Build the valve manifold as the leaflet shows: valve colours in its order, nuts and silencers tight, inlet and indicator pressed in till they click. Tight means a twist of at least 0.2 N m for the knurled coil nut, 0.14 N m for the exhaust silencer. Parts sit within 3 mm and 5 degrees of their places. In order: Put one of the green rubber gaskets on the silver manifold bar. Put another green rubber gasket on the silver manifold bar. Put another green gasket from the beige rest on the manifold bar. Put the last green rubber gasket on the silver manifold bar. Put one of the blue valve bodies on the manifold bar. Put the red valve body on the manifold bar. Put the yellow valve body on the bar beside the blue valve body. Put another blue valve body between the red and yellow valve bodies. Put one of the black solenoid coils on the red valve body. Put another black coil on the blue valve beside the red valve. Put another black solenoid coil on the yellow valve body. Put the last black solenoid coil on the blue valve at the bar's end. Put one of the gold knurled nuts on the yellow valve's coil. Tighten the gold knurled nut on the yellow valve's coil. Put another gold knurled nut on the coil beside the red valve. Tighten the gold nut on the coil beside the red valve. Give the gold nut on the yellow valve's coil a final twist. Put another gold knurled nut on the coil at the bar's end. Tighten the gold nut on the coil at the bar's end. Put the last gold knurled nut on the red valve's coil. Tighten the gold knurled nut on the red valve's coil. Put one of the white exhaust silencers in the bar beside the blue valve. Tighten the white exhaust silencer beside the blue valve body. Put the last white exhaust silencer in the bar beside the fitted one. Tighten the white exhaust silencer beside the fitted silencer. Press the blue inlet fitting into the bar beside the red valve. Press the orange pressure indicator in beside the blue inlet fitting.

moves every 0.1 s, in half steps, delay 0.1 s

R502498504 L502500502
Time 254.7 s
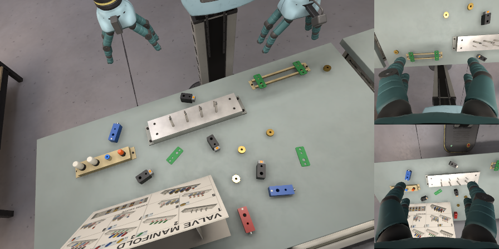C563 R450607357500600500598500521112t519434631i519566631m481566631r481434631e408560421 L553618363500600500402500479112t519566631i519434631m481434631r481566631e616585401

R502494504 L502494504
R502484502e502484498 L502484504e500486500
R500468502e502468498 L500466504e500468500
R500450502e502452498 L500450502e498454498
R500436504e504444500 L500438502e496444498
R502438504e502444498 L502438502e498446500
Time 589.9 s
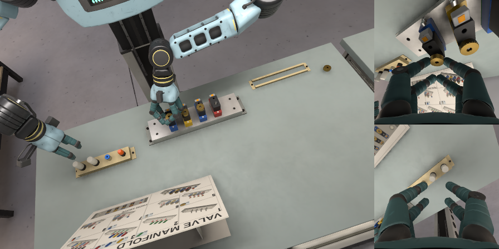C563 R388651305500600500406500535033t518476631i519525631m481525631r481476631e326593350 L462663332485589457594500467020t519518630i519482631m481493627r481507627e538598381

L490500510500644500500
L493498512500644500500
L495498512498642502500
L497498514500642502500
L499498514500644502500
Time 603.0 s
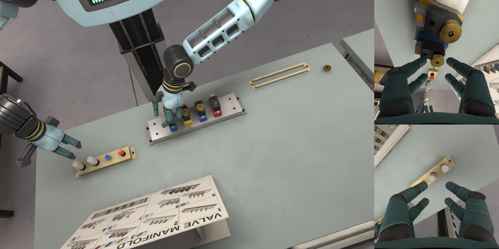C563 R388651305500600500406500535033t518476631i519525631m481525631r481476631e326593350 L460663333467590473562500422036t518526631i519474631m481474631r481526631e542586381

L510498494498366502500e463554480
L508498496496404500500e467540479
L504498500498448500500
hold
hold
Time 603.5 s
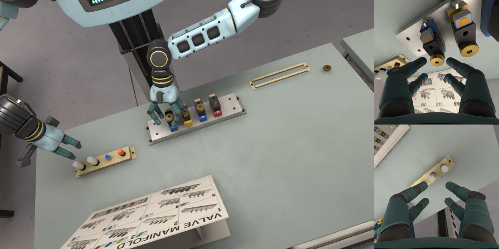C563 R388651305500600500406500535033t518476631i519525631m481525631r481476631e326594350 L462663331492590457598500483036t518526631i519474631m481474631r481526631e537595379

hold
L502498502t500493499i500507499m500506500r500495500
L502498502500504498500t500487499i500513499m500512500r500489500
L502498502500512498500t500488500i500512500m500512500r500489500
L500498502500526500500t500501500i500505500m500505500r500491500
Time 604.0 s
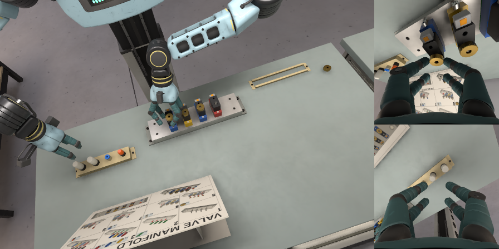C563 R388651305500600500406500535033t518476631i519525631m481525631r481476631e326594350 L463663331493590457598500482021t518518631i519480631m481481631r481519631e537596379

L496500504500554500500i500499499m500505500r500496500
L494500506500582500500t500495498i500505498m500502499e527462515
L492500508500610500500t500489498i500510497m500508497r500495498
L492498510500626500500t500487497i500517495m500512495r500489496
L493498512500636500500t500487496i500518494m500512495r500489495
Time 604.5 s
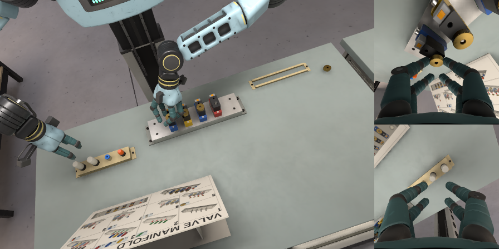C563 R388651305500600500406500535033t518476631i519525631m481525631r481476631e326593350 L461663332473590467576499436021t518518632i519481631m481490629r481511630e541590381

L493498512500638500500
L495498514500640500500m500505498
L497498516500640502500
L499498518500642502500
L501498518500642502500
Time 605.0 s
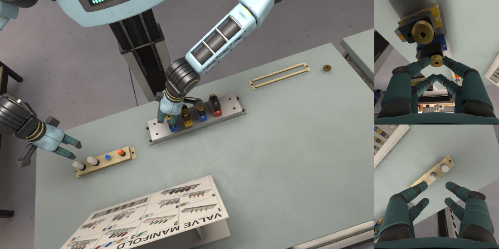C563 R388651305500600500406500535033t518476631i519525631m481525631r481476631e326593350 L460663335458591506486500401019t519518632i519482631m481495628r481507628e540585378

L503498518502642500500
L505498518502640500500e419506444
L509498518502640500500e416498446
L511500516500640500500
L513500513500642498500
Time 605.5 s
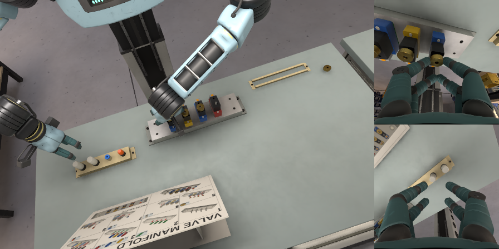C563 R388651304500600500406500535033t518476631i519525631m481525631r481476631e326593350 L462663338483590540408499461019t519518632i519482631m481495628r481507628e526587367

L515500511500642498500
L514500507500642496500
L516498503500640496500
L514500497500640496500
L514500495500640498500
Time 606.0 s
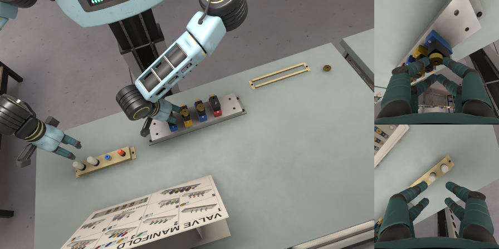C563 R387651305500600500406500535033t518476631i519525631m481525631r481476631e326593350 L465663338525590535419500559019t519517631i519481632m481495628r481507628e511585360

L512500493498642498500
L510498492498642498500
L506500490498642498500
L502498490500642498500
L500498490500640498500
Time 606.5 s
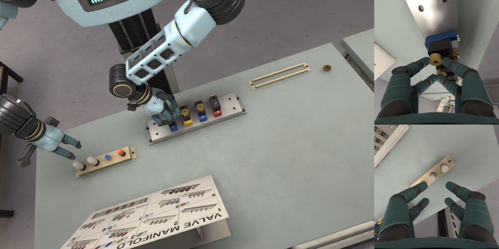C563 R388651305500600500406500535033t518476631i519525631m481525631r481476631e326593350 L467663335543590495510501600019t519516631i519480632m481495628r481507628e508578359

L498498490500632498500
L496498496500594498500
L498498500500550498500
hold
hold
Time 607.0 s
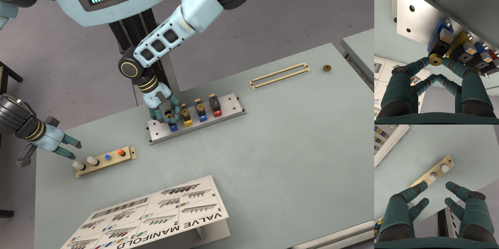C563 R388651305500600500406500535033t518476631i519525631m481525631r481476631e326593350 L466663332530590468573500568019t519516631i519480632m481495628r481507628e512571360

hold
L502500502500498502500t500492497i501514495m500503498r500496498
L502500504500488502500t500497499i500505498m500501499r500499499
L504498506500452502500t500501500i500499500m500499500r500501500
L506496510500412500500t500503500i500497500m500497500r500503500
L507496512500380500500t500505500i500496500m500495501r500505501
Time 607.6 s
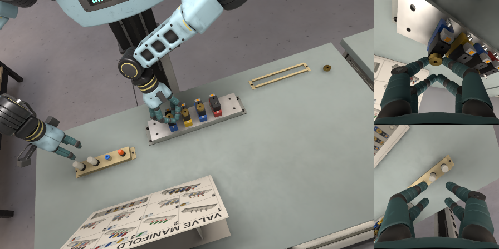C563 R388651305500600500406500535033t518476631i519525631m481525631r481476631e326593350 L466663333531590469571500570021t519517631i519479632m481494628r481508628e512571360

L505496516500366500500t500510500i500491499m500485502r500514502
L503498518500362500500t500507500i500495499m500484503r500514502
L501500518500360500500i500499499m500487502r500512502
L499500516498362500500
L495500514498362500500m500496501e510528506
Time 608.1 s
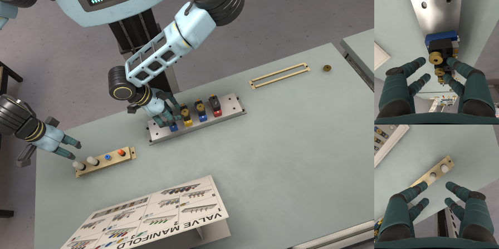C563 R388651305500600500406500535033t518476631i519525631m481525631r481476631e326593350 L467662336543590509480500598038t519526631i519472631m481478630r481522630e507580359

L493500512498362500500r500502500e522524509
L490500510500360502500e535520512
L490500508500360502500m500499500r500501500e553520522
L490498506500360502500e561516525
L490498502500362502500
